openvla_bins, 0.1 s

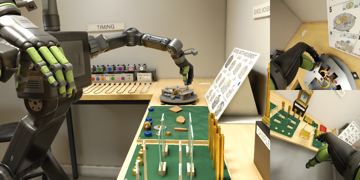R -173 -5 482, 5 98 22, 93 3 -36, 96, tips 15 -12 123, 21 106 124, 4 106 125, -13 107 122, -28 104 102. L 284 -43 1366, 5 98 21, -64 19 -74, 17, tips 16 -28 125, 24 -60 126, 7 -60 125, -10 -43 56, -22 -42 51. Base. Camera 344, -5 -98 -21

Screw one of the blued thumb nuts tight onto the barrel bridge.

128 128 128 128 128 128 255 128 128 128 128 128 128 128 128 128 128 128 128 128 128 128 128 128 128 128 128 128 5 128 128 128 128 128 128 128 128 128 128 128 128 128 128 128 128 128 128
